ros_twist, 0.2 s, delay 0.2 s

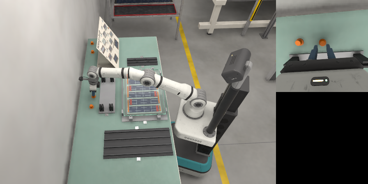R 816 143 50, 14 6 -99, 37 -93 -1, 29. Base. Camera 203 972 1322, 18 -58 -79, -95 -30 0

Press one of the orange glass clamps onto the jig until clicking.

twist: {linear: {x: 0.018, y: -0.001, z: -0.060}, angular: {x: 0.01, y: -0.02, z: 0.00}}
gripper: {position: 0.029}
cmd_vel: {linear: {x: 0.000, y: 0.000}, angular: {z: 0.00}}
